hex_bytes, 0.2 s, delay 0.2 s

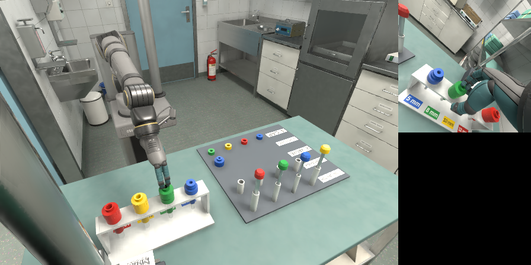R -108 421 398, 5 100 1, 29 0 -96, 43, tips 13 11 104, 18 66 105, 4 67 105. Base. Camera 595, -2 58 82, 100 3 0

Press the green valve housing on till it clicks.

7F97F684C7F680180076B8008008007F4806803800800800800800800
